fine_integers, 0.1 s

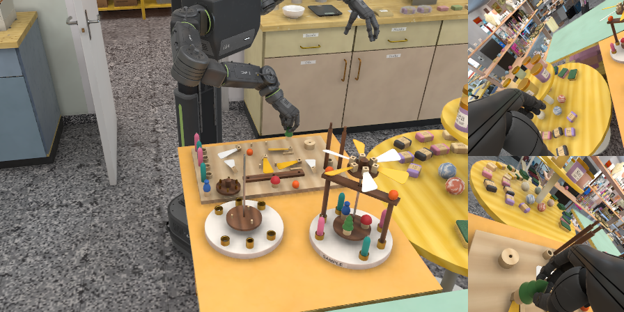R 467 -110 114, 1 1 -100, 97 25 2, 8, tips 12 28 104, 20 52 105, 5 46 104, -9 36 47, -18 35 43. L 550 149 400, 0 0 -100, -100 0 0, 81, tips 13 10 103, 18 -89 104, 3 -90 105, -11 -90 102, -24 -88 86. Base. Camera 1245 -1246 909, -56 61 -56, 74 67 -1
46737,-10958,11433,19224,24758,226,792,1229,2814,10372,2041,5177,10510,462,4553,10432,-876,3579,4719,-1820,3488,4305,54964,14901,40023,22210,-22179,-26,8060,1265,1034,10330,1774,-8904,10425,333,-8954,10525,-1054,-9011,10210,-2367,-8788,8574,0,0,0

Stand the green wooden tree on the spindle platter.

48520,-18204,12215,20631,23374,372,0,1296,3462,10188,1877,4670,10331,459,4398,10359,-904,3604,4687,-1789,3487,4302,54945,14865,40040,22223,-22181,-25,8060,1264,1034,10330,1774,-8904,10425,333,-8954,10524,-1054,-9011,10210,-2367,-8788,8574,12,-9,1
